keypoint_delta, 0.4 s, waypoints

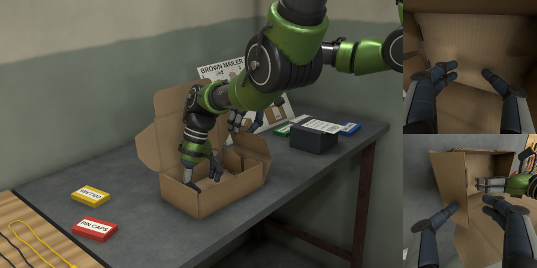R 88 436 1084, -50 82 -30, -58 -56 -59, 44, tips 0 -31 145, 12 30 146, -12 31 146. L -17 545 995, 18 95 27, -73 31 -61, 44, tips 0 31 146, 12 -30 147, -12 -30 147. Base. Camera 575, -2 38 93, 100 5 0

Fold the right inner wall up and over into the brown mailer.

R471501477501499497505506502t500501500i500500500m500500500 L499507498496503496511495507t500511501i500500500m500500500 B500500500
